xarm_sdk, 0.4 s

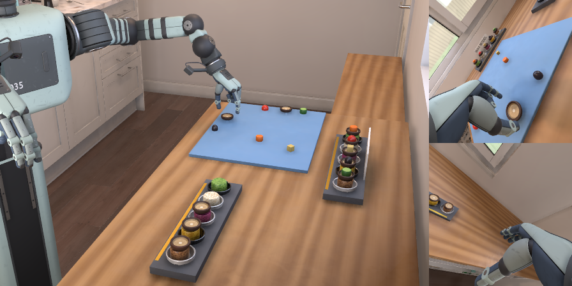R 511 -234 285, 0 0 -100, 100 0 0, 81, tips 13 -10 103, 18 89 104, 3 90 105, -11 90 102. L 259 557 46, 0 0 -100, -99 -15 0, 36, tips 12 -6 104, 12 -73 106, 5 -36 62, -8 -34 55. Base. Camera 1221 -558 639, -61 66 -43, 74 67 0
right.set_servo_cartesian([510.6, -234.0, 284.8, -179.9, 0.1, 90.0])
right.set_gripper_position(850)
right.move_thumb(12.5, -10.3, 103.3)
right.move_index(17.8, 89.0, 104.3)
right.move_middle(3.3, 89.6, 105.3)
right.move_ring(-10.6, 89.9, 102.2)
left.set_servo_cartesian([259.4, 556.6, 46.4, -179.9, -0.1, -81.6])
left.set_gripper_position(375)
left.move_thumb(12.4, -6.4, 104.5)
left.move_index(12.1, -72.7, 105.6)
left.move_middle(5.3, -36.5, 62.0)
left.move_ring(-8.3, -33.8, 55.2)
base.move(0.0, 0.0, 0.0)

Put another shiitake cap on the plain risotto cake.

right.set_servo_cartesian([510.3, -234.0, 284.9, -179.9, 0.0, 90.0])
left.set_servo_cartesian([257.6, 556.1, 26.8, -179.8, -0.1, -81.6])
left.set_gripper_position(299)
left.move_thumb(12.6, -12.8, 104.5)
left.move_index(12.8, -67.9, 105.7)
left.move_middle(5.3, -36.5, 63.0)
left.move_ring(-8.3, -33.8, 56.2)
base.move(-0.1, 0.0, 0.0)
